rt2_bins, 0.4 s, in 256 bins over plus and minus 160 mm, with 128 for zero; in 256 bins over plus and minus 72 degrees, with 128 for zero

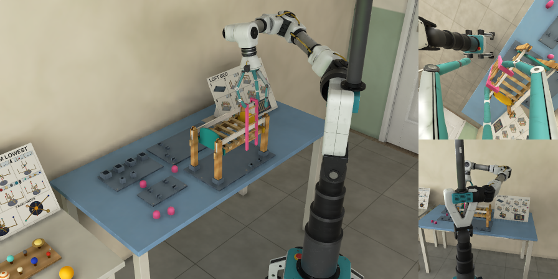R 348 -112 380, -18 11 -98, 86 -47 -21, 84, tips 0 -55 200, 36 23 199, -42 20 199. Base. Camera 93 1671 1296, 21 -83 -52, -97 -24 0

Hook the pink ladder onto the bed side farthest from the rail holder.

0 119 73 72 128 128 128 154 128 128 128 128 128 128 128 128 128 128 128 128
